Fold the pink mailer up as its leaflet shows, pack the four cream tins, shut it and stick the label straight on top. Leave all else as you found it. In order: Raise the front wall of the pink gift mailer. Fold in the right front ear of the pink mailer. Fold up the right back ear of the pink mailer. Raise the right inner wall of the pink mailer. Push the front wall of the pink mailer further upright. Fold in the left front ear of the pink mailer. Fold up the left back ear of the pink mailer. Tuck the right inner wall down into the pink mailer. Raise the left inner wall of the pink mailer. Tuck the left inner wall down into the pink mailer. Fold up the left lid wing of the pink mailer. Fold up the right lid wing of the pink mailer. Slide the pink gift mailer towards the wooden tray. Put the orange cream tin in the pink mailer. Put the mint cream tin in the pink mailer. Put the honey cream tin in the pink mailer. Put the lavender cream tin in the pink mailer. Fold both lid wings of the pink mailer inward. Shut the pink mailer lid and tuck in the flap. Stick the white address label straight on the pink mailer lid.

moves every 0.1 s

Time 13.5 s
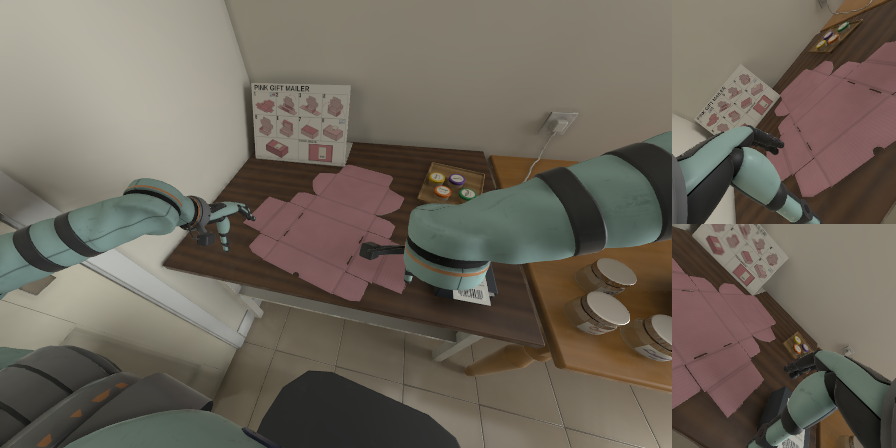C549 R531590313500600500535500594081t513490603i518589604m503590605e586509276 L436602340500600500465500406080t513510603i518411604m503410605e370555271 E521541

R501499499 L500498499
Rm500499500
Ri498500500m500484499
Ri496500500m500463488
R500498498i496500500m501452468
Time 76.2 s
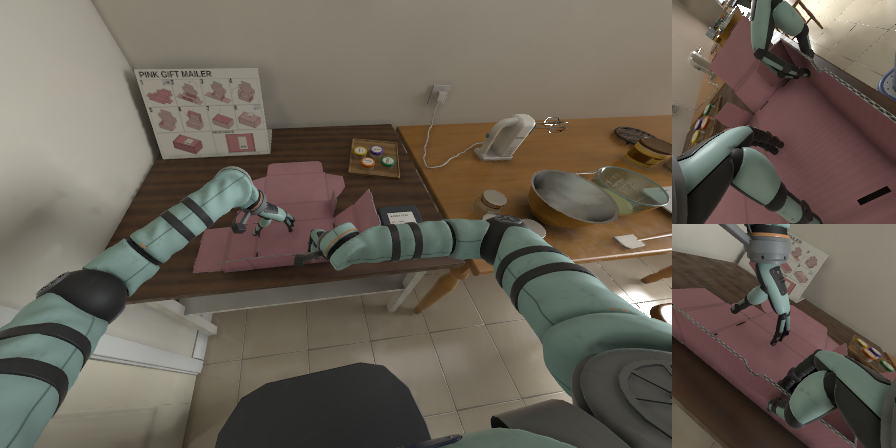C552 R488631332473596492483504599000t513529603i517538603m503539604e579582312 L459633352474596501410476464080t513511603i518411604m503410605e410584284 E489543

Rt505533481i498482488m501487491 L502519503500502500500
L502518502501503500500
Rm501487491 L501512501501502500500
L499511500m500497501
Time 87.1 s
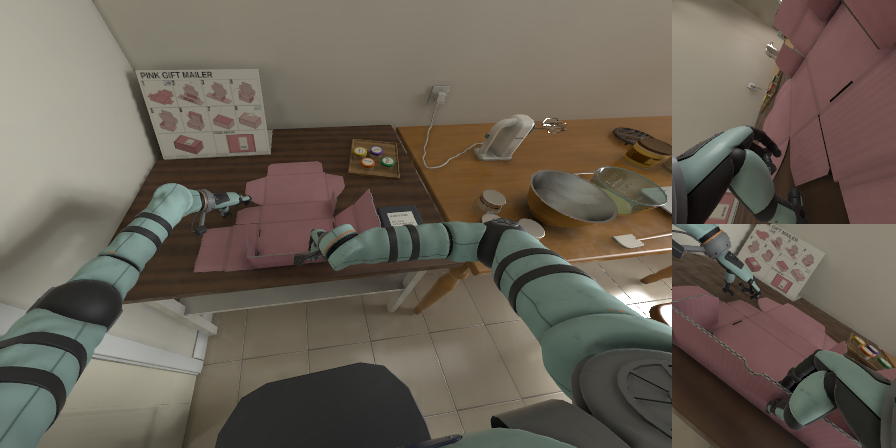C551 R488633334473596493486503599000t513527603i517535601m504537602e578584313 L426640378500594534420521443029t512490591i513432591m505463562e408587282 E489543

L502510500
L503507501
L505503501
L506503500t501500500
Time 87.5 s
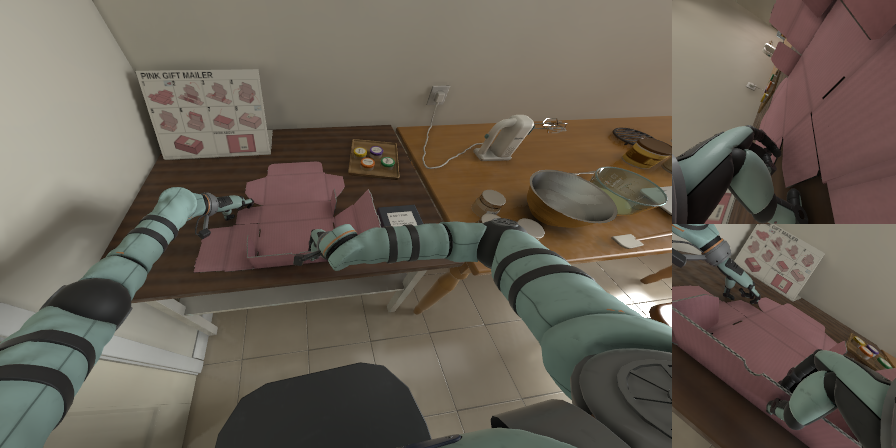C551 R488633335473596493486503599000t513527603i517535601m504537602e578584313 L426643379500594534420520443029t511489590i513432591m505463562e411588283 E489543

L507502501t502500500
L506502501t503500500
L505502501
Lt504500500
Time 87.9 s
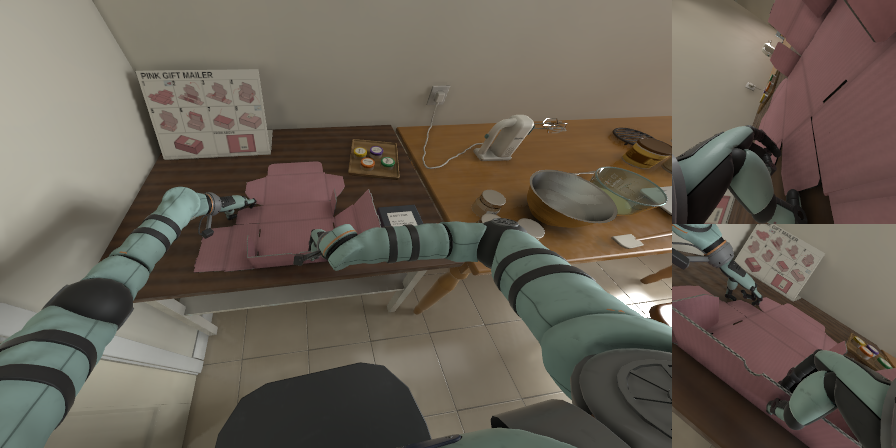C551 R488633335473596493486503599000t513527603i517535601m504537602e578584313 L428643379500594534420520443029t511490591i513432591m505463562e411588284 E489543

L504502501
L504501501501500499500t505500500
L504495500503501497500
L504487500506502494500t506499500
L505481499508503491500
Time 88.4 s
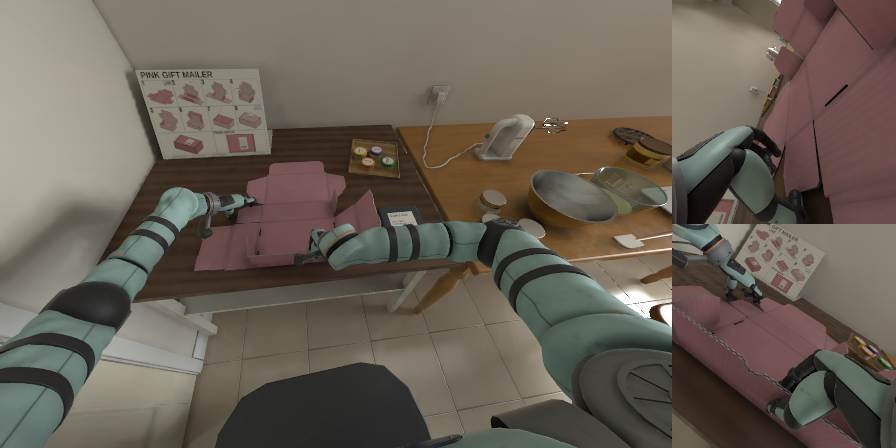C551 R488633334473596493486503599000t513527603i517535601m504537602e578583312 L429641379504593538420526445030t513491591i513432591m505463562e410589281 E489543

L507478499509504490500
L511478500509504489500t502499499
L514478502509504490500t498500500
L518480503508505493500t497500500
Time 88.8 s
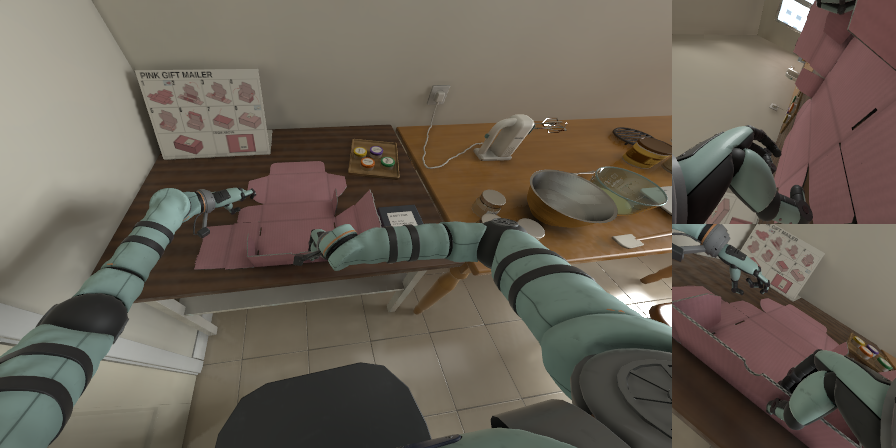C551 R488633334473596493486503599000t513527603i517535601m504537602e578584313 L434631379520585549423545455029t516489591i513432591m505463562e409592278 E489543

L521483504506506496500
L525489505502506502500
L528495506500506507500
L528501506499506510500
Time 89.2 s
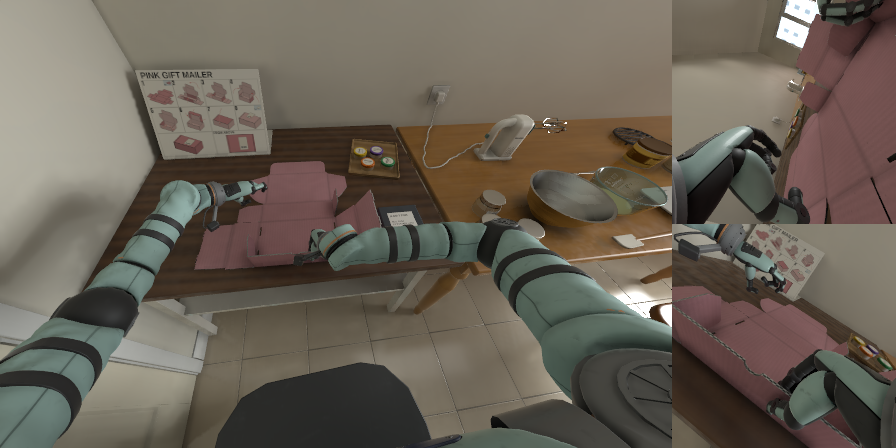C551 R488633334473596493486503599000t513527603i517535601m504537602e578584313 L444626381523583551418545464029t513489591i513432591m505463562e413591281 E489543

L528505506499506512500
L528511506499506512500
L528516505500506511500
L524520504501503509500
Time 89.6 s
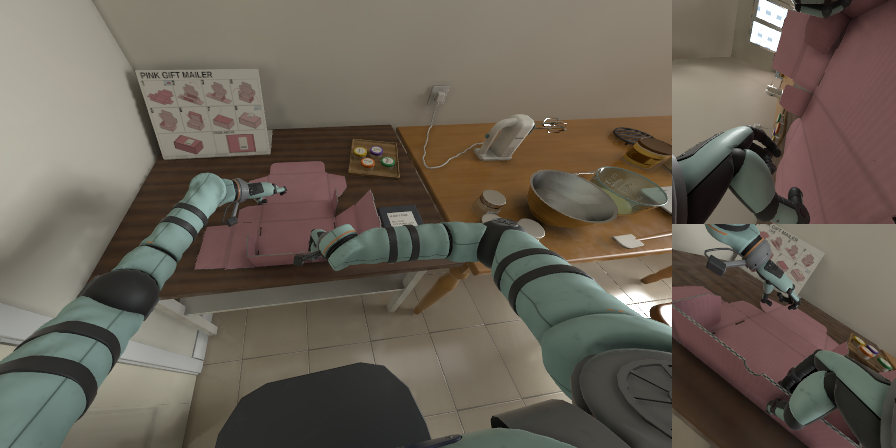C551 R488633334473596493486503599000t513527603i517535601m504537602e578584313 L456631384513586549409530472029t513489591i513432591m505463562e421587288 E489543

L520521503501500507500
L513519502501500504500
L506513501501500502500t500497500i500503500
L496496499499500501500t500494500i500505500
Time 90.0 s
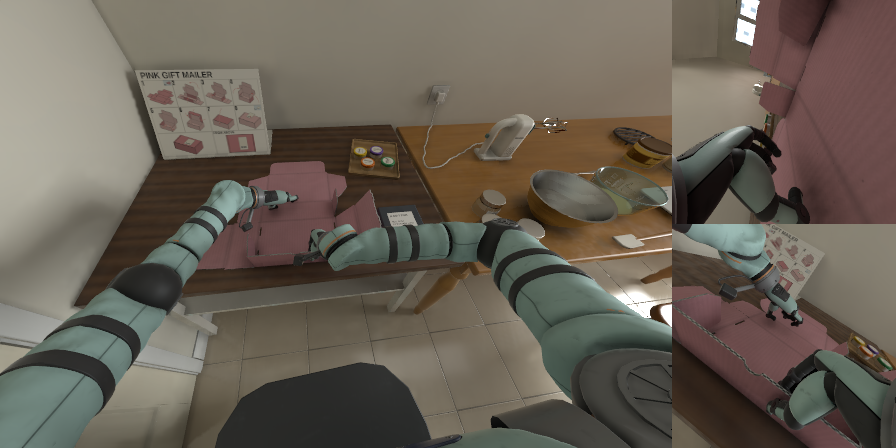C551 R488633334473596493486503599000t513527603i517535601m504537602e578584312 L462639385508586550407524473028t513489591i513432591m505463562e428587290 E489543

L486481497497500501500e479494498
L477478495495498503500i500505500
L472481494494497504500i500505500
L471490494495499506500i501505500
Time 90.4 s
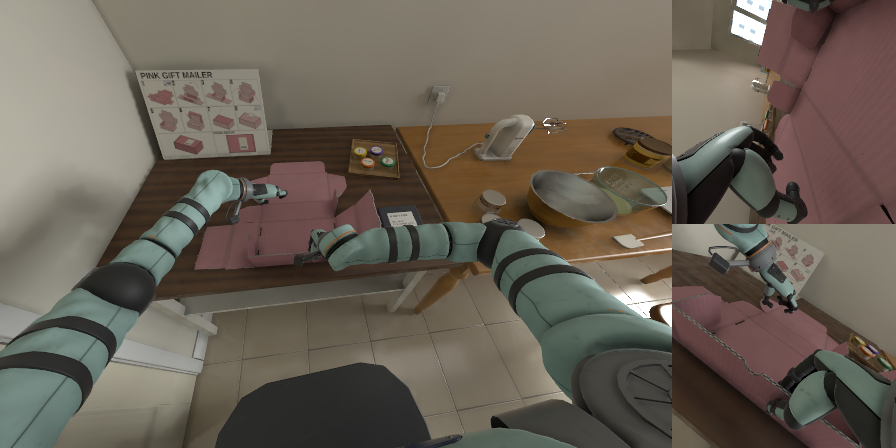C551 R488633334473596493486503599000t513527603i517535601m504537602e578584313 L453632383503589545406518470020t513483591i514439591m505463562e418585288 E489543

L473498495496501509500t500504500i501505500
L477500498496504511500i501505500
L482499500496505511500i501505500
L490499500498503507500i500505500
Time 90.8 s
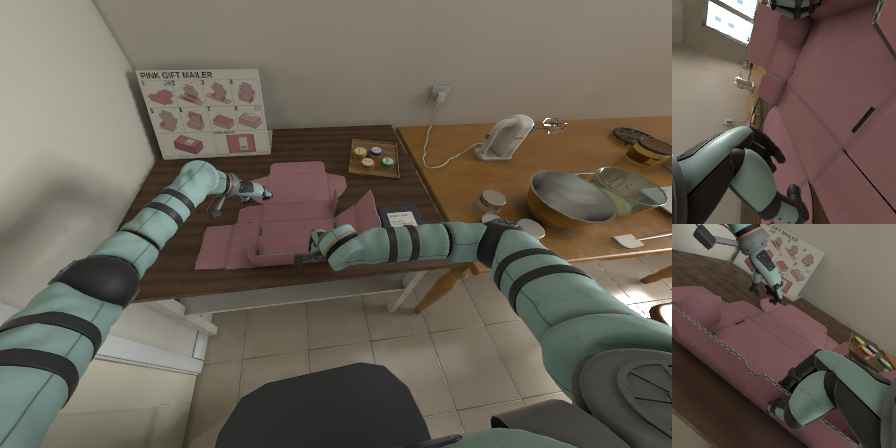C551 R488633334473596493486503599000t513527603i517535601m504537602e578584312 L442631381491591540404502473020t513487591i515445591m505463562e415580289 E489543

Li500505500
Li500505500
Li501505500
Li501505500
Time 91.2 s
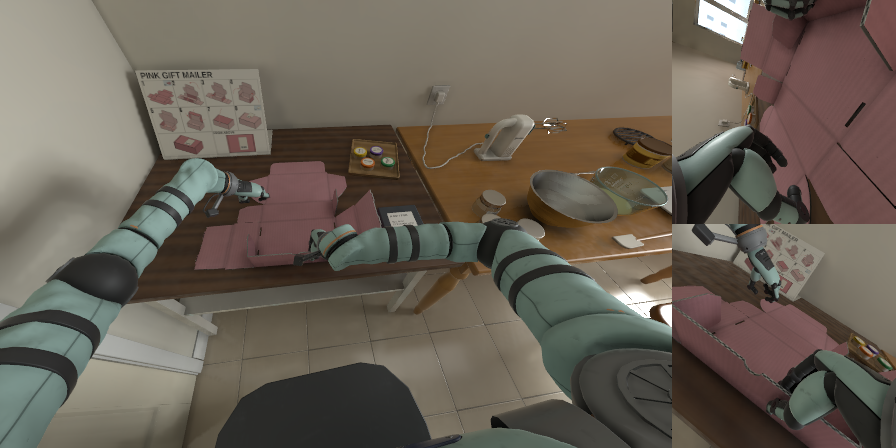C551 R488633334473596493486503599000t513527603i517535601m504537602e578584312 L441631381490591540403500474018t513487591i515450592m505464562e415580289 E489543

Li501505500
Li500505500
Li500505500
Lt500496500i500502499
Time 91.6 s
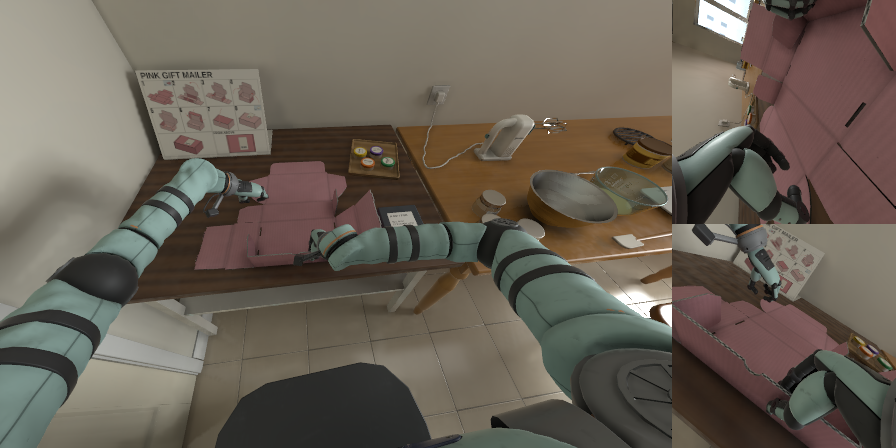C551 R488633334473596493486503599000t513527603i517535601m504537602e578584312 L441631381490591540403500474015t513487591i516456592m505464562e415580290 E489543

Lt500490498i501506496m500500498
Lt500496500i500501500m500500501
Lt501495500m500500501
Lt501496501
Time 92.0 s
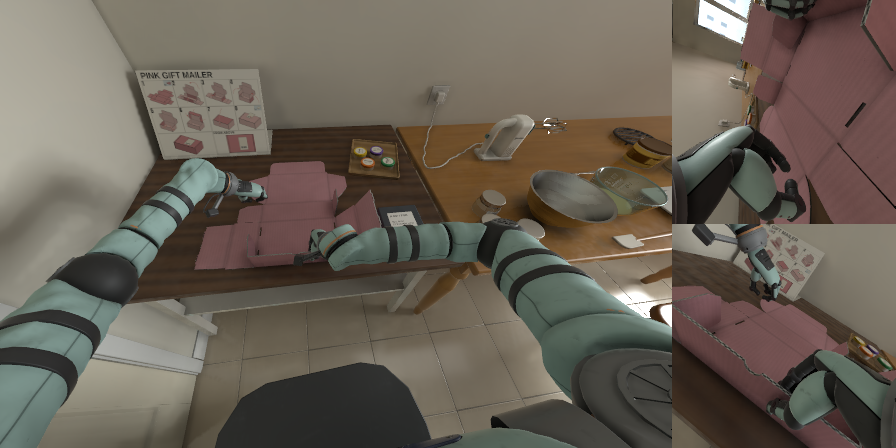C551 R488633334473596493486503599000t513527603i517535601m504537602e578584312 L441631381490591540403500474007t513481590i516458591m505464562e415580290 E489543

Lt501495500
Lt501495500
Lt500495500
Lt500495500i499496500
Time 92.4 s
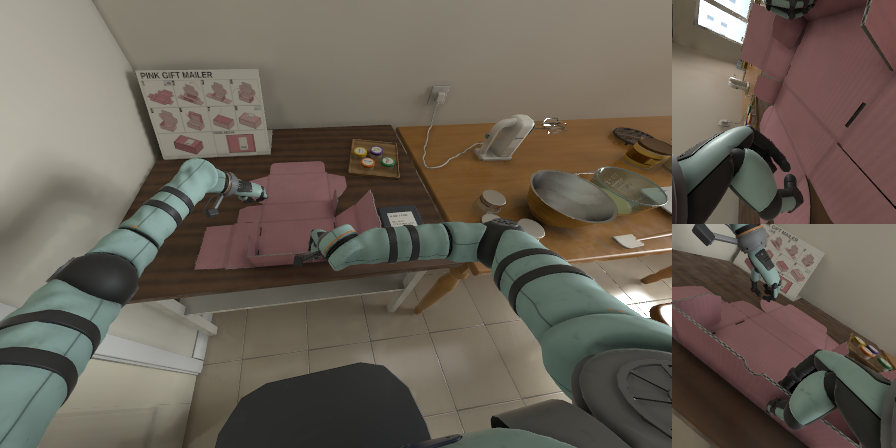C551 R488633334473596493486503599000t513527603i517535601m504537602e578584312 L441631381490591540403500474001t515475591i516458592m505464562e415580290 E489543

L494500498498497498500t500501500i499487500
R501511499 L487500495497493495500t500508500i498483500
R501512499 L483500493496491493500t499514501i498480500
L483501493496490492500t498514501i498484500
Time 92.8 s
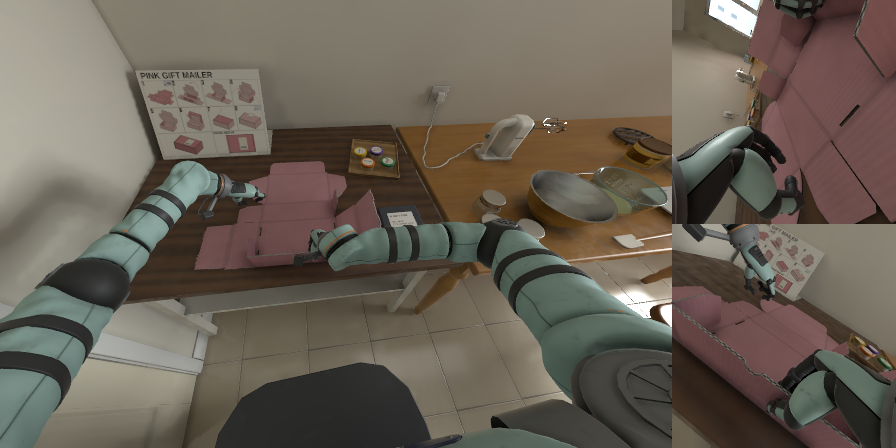C551 R488633334473596493486503599000t513527603i517535601m504537602e578584312 L436631379492593535406505466014t514479591i514442592m505464562e411581287 E489543

R501513499 L485503495496489492500t498510500
L486503496496489492500
R501514499 L488503497496489492500t499502499
L490504498495489493500
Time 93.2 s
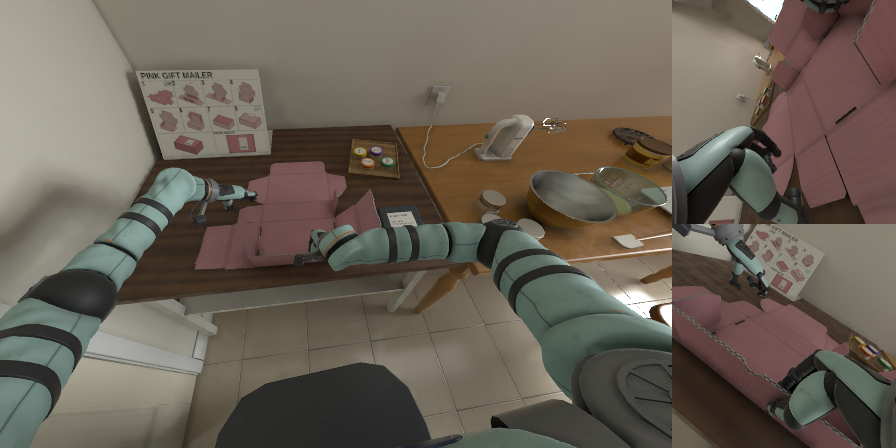C551 R488633334473596494486503599000t513526603i517535601m504537602e578584313 L430633377499596529414514450029t512489591i513432592m505464562e407583284 E489543

R501514499 L491505500495488493500
L492505501496487492500t501501500
L493507502496487491500
L493508502495487491500
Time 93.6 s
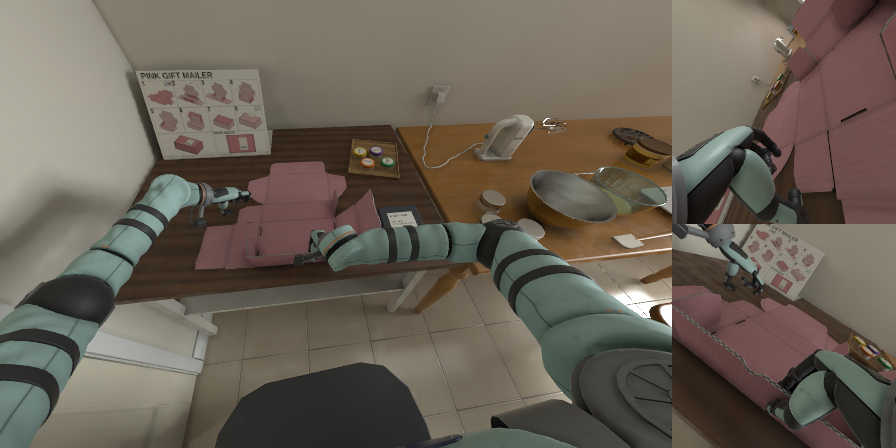C551 R488633334473596493486503599000t513526603i517535601m504537602e578584313 L427636377506597522428520434029t513489591i513432592m505464562e407585283 E489543

L495509502496488492500
L497510502498491495500
L500510503499495497500
L502511504
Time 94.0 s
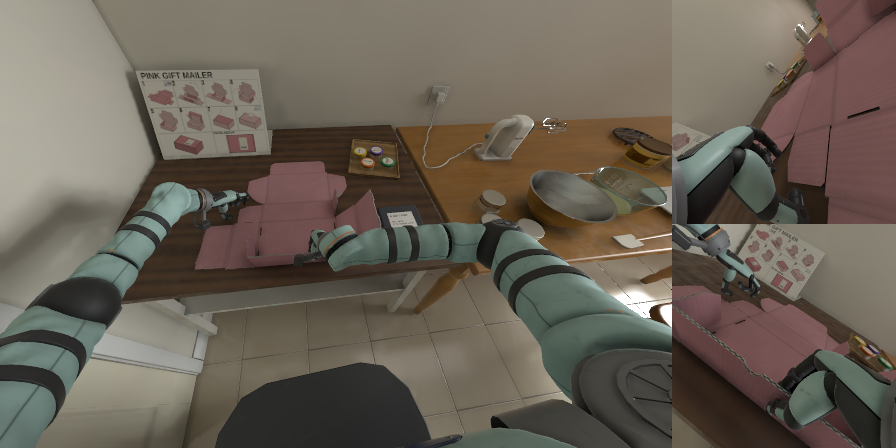C551 R488633334473596494486503599000t513526603i517535601m504537602e578584313 L425640378512597519439523424029t513490591i513432592m505464562e409586283 E489543

L503510503
L504509501
L503505501
L504503501
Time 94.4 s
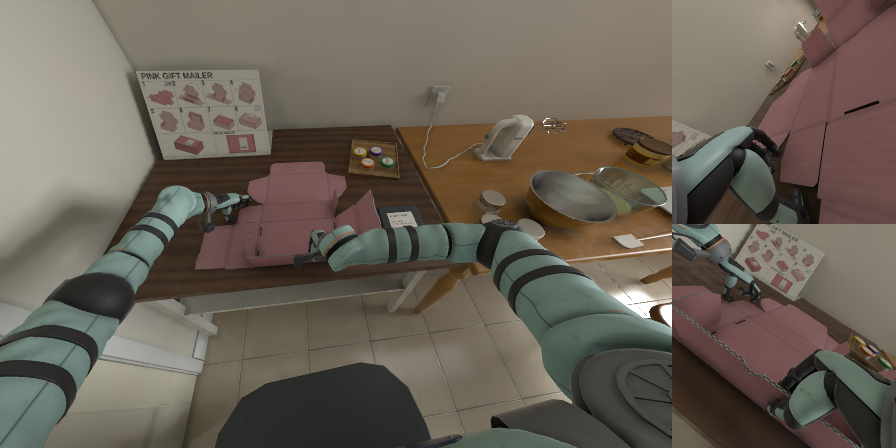C551 R488633335473596494486503599000t513526603i517535601m504537602e578584313 L426643379512597519440523424030t513490591i513432592m505464562e412586285 E489543

L506503501
L506503501t501500500
L505503501
hold
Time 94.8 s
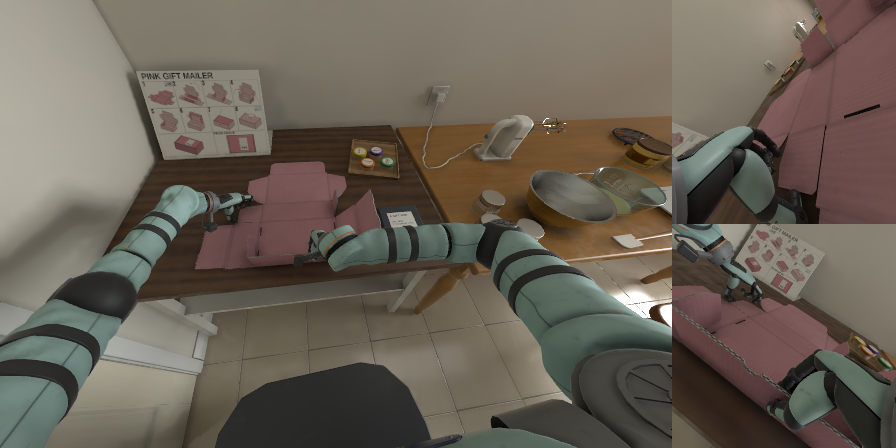C551 R488633335473596494486503599000t513526603i517535601m504537602e578584313 L428643379511597519439522424030t511490591i513432592m505464562e413586286 E489543

Lt503499500
hold
Lt504499499
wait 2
L504501501501500499500
R501513500 L504499501t504499500
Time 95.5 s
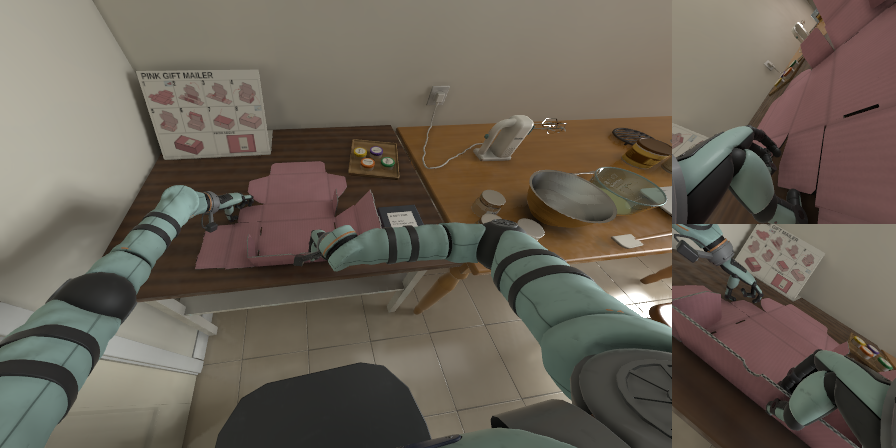C551 R488633335473596494486503599000t513526603i517535601m504537602e578584313 L428643379512597520439523424029t511489591i513432592m505464562e413586285 E489543

L504495501503500498500
L504491500504500497500t505499499
L505487499506499496500
L507483500509499495500e487507487
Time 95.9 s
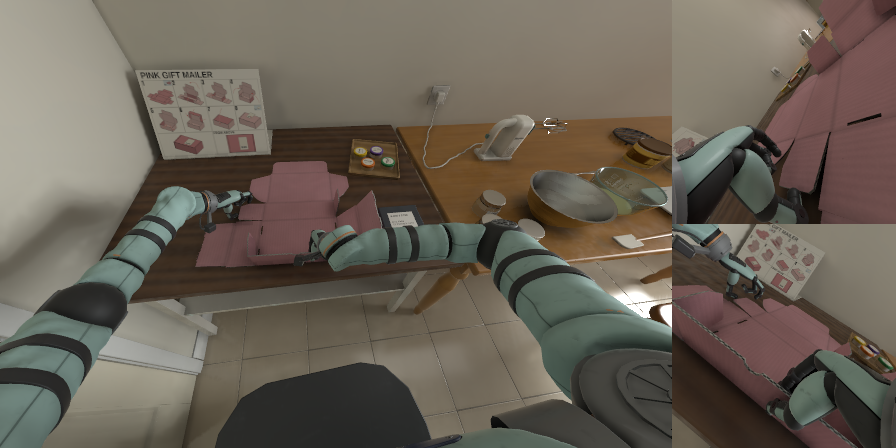C551 R488634334473596493486503599000t514526603i517535601m504537602e578584312 L429639379516595527441531426028t514488590i513432592m505464562e409588281 E489543

L511480500511501495500t505500499
L512478499511504495500t499501500
L518478500510507498500t497501501
L524481502509509503500t497501500
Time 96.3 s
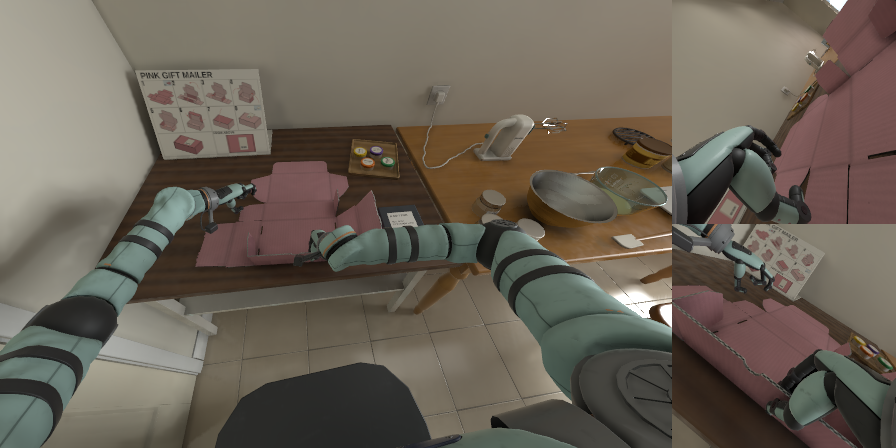C551 R488634335473596494486503599000t514526603i517535601m504537602e578584312 L436629379522589540437544436028t514489591i513432592m505464562e406591277 E489543

L520487502507507503500t498501500
L509494501503503501500
hold
hold
hold
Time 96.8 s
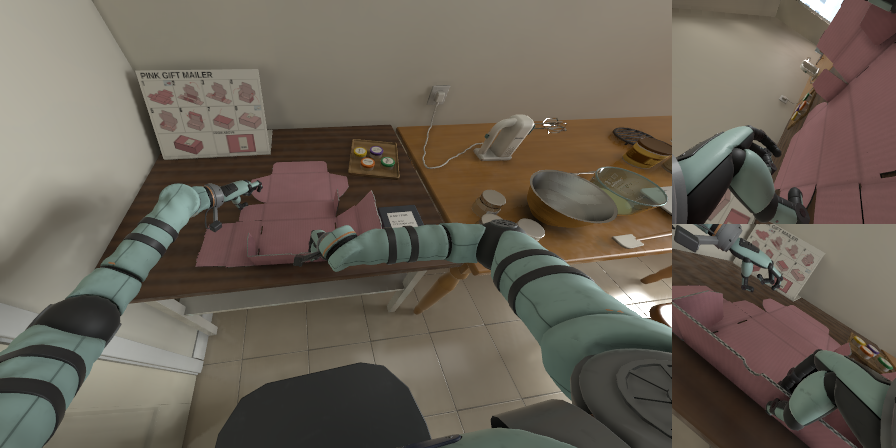C551 R488634334473596494486503599000t514526603i517535601m504537602e578584312 L440627380522588543433546441029t513489591i513432592m505464562e407591278 E489543

hold
L489505501494496504500
L478511501488493508500
L478513501487493508500
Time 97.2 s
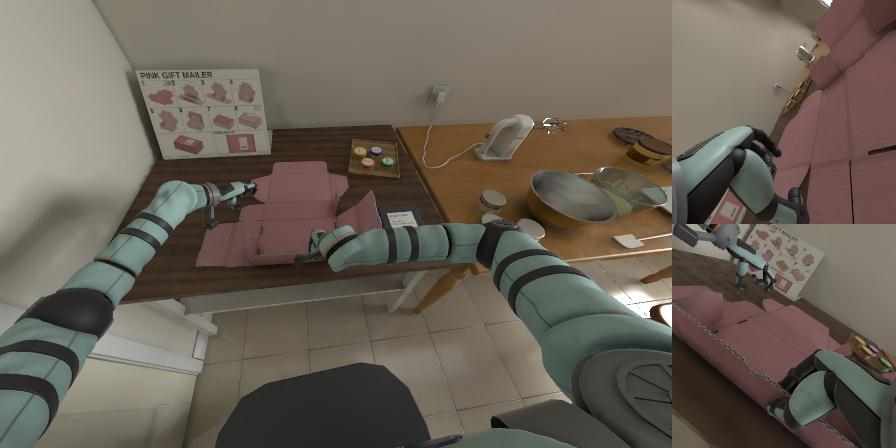C551 R488634335473596494486503599000t514526603i517535601m504537602e578584312 L433630380513593534435534432029t513489591i513432592m505464562e405588279 E489543

L482513501488493507500
L486515501487494507500
L490517501487495506500
L494517501489495505500
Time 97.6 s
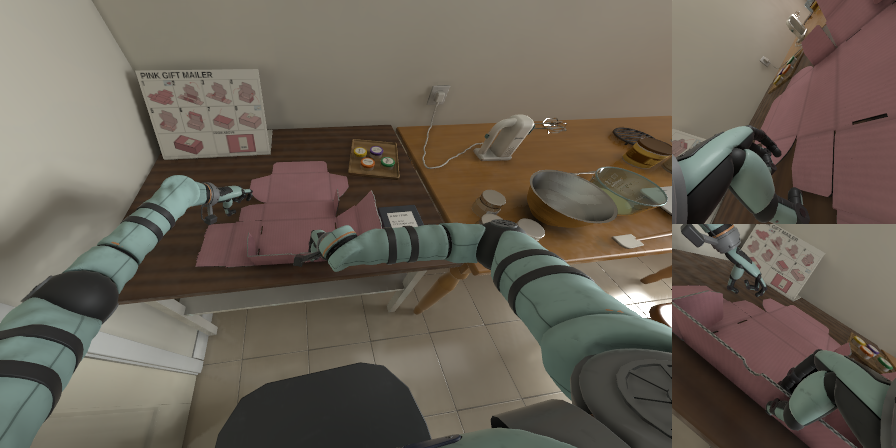C551 R488634334473596494486503599000t514526603i517535601m504537602e578584312 L427638380502599517439515422029t513489591i513432592m505464562e408583284 E489543

L496516501491496504500
L498513501
L500511500
L501507500
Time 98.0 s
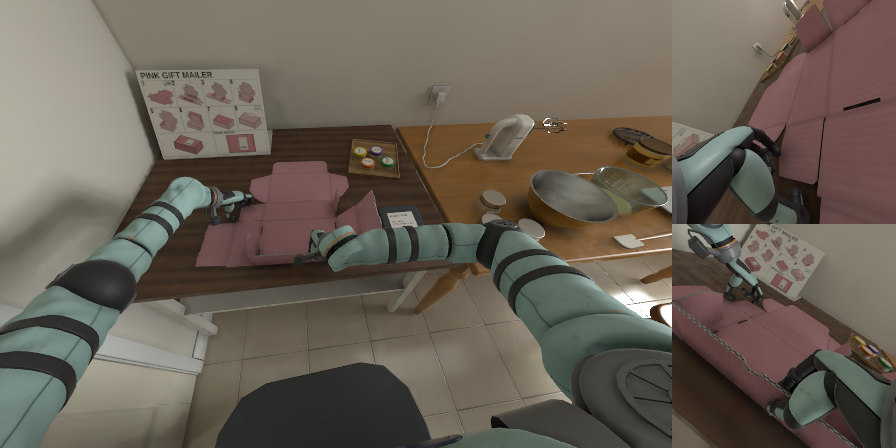C551 R488634334473596494486503599000t514526603i517535601m504537602e578584312 L426644379499599511440508420029t513489591i513432592m505464562e414582288 E489543

L502505500
L503503501
L504503501
L504503501
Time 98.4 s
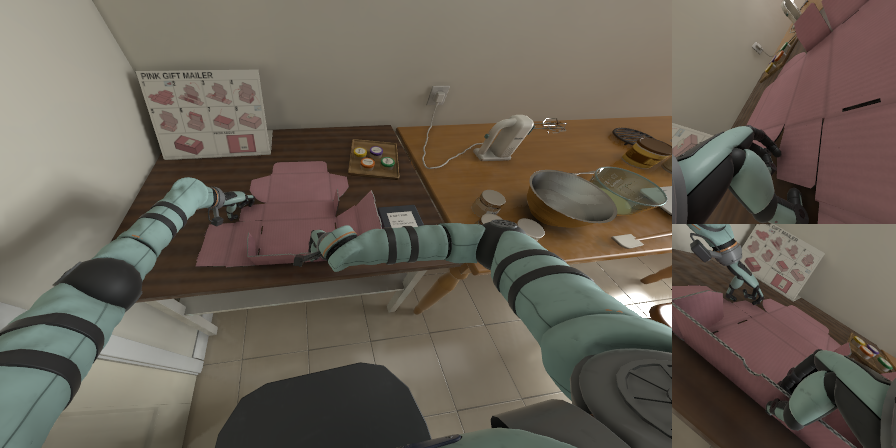C551 R488634335473596494486502599000t514526603i517535601m504537602e578584313 L427644380499599511440508420029t512489590i513432592m505464562e415582289 E489543

L505502500
L505502500
L504502500
L504502500t502500500
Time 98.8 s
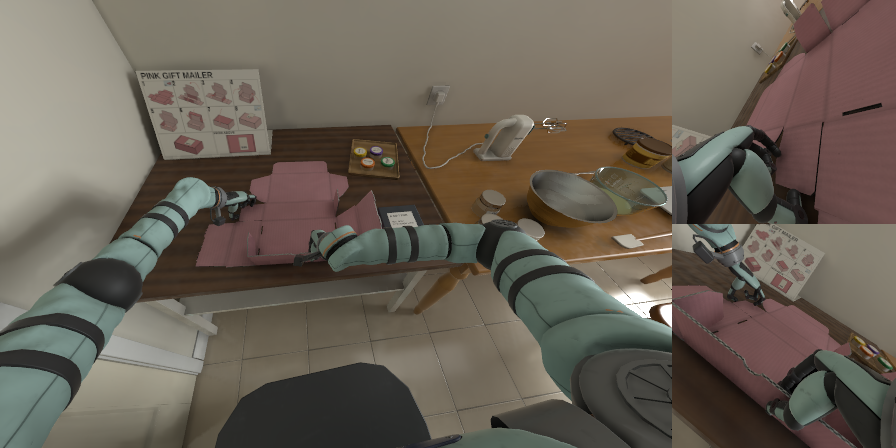C551 R488634335473596494486503599000t514526603i517535601m504537602e578584313 L429644380499599511440508420029t511490591i513432592m505464562e416582289 E489543

hold
Lt503500500i500500499
L503502500t504500500
hold
Lt505500500
Li500500501
L504502500
Lt506500500
L505502501
Lt507499500
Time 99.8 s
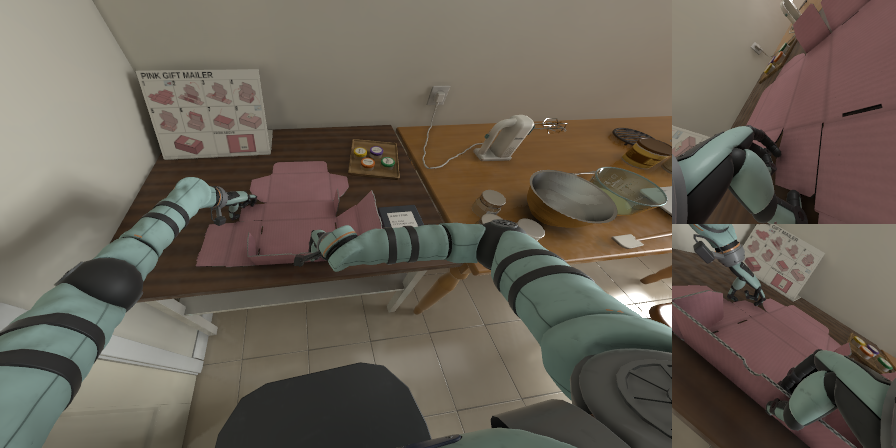C551 R488634335473596494486503599000t514526603i517535601m504537602e578584313 L429644380499599511440508420030t511490591i513432592m505464562e416582289 E489543

L506503500
Lt508499500
hold
Lt508498500
hold
Lt509498500
Lt509498499
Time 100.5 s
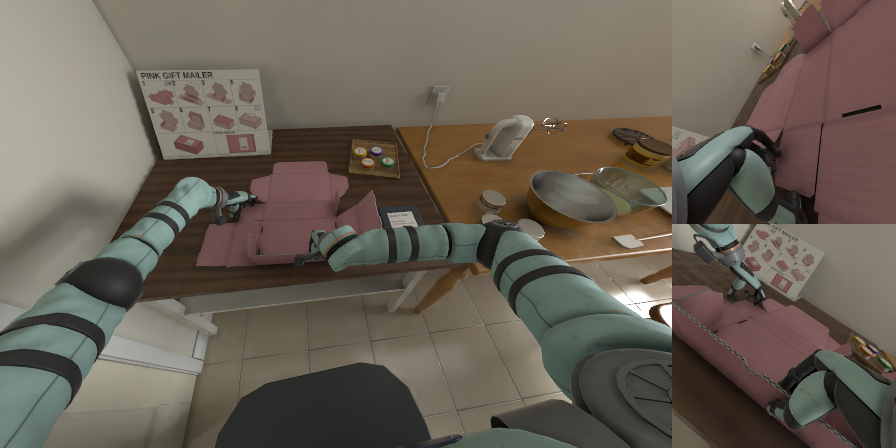C551 R488634335473596494486503599000t514526603i517535601m504537602e578584313 L429644380499599511440508420030t510490591i513432592m505464562e416582289 E489543

L505501501501500499500
L505500501503500498500t510498499
L504498500504499497500t509498499
L503497499504499497500t508499499
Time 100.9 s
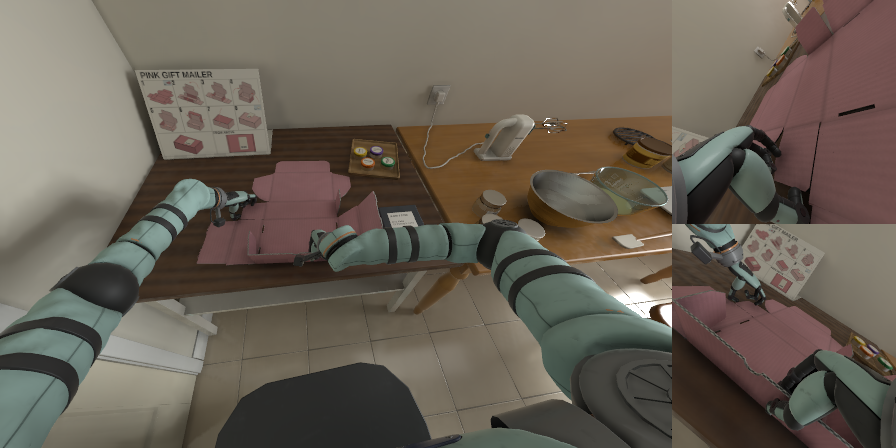C551 R488634334473596494487503599000t514526603i517535601m504537602e578584312 L429644380501599514440512421028t514489591i513432592m505464562e414583287 E489543

L503496499503499497500
L503495500503499496500
L504495500504500496500
L503496500504500497500t505499499
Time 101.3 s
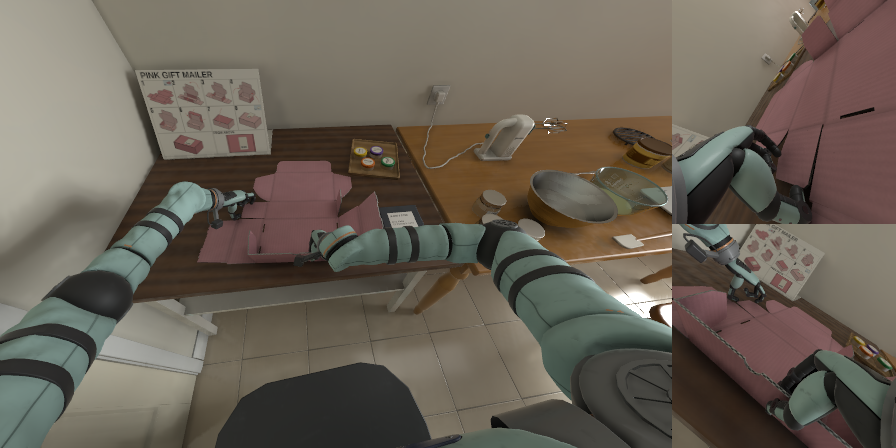C551 R488634334473596494487502599000t514526603i517535601m504537602e578584312 L429642380506598519441519422028t516489591i513432592m505464562e412585285 E489543

L503497500t504500499
Lt503500499
hold
Lt502500499
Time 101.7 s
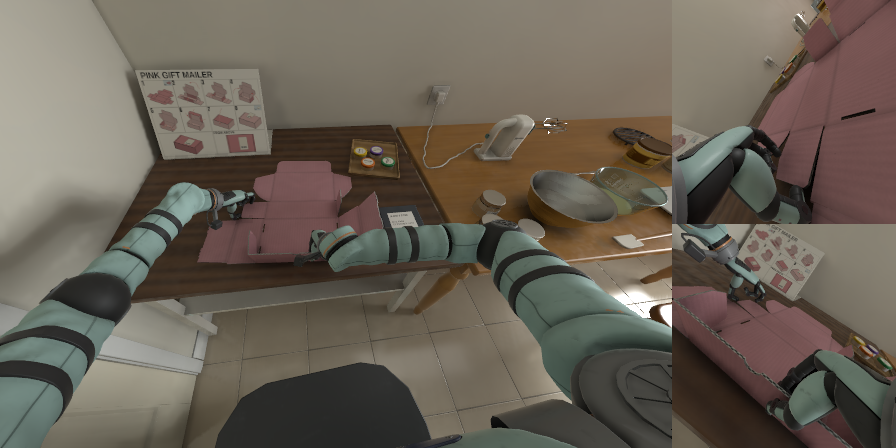C551 R488634335473596494487502599000t514526603i517535601m504537602e578584312 L429642380507598520441520422028t515489591i513432592m505464562e411586284 E489543

L503499500501499500500
L503497500502499499500t502500499
L503495501503500497500t501500499
L504494501504500497500
